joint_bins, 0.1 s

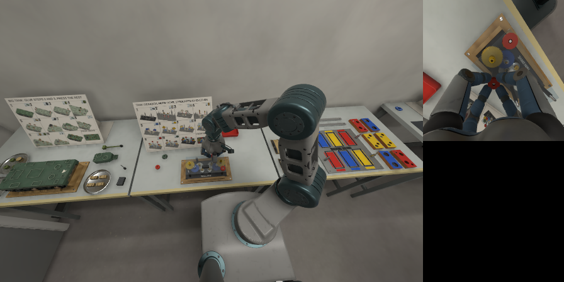R joints 59 -107 22 113 0 45 -46, 386 123 95, 0 0 -100, -6 100 0, 20, tips 0 -19 157, 21 0 157, 0 19 157, -18 0 157. Torso joints 573. Base. Camera 12 158 754, 58 -4 -82, -7 -100 0

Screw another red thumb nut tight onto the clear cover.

140 118 133 121 127 129 172 8 128 128 128 128 128 128 128 128 128 128 128 128 129 128 128 128
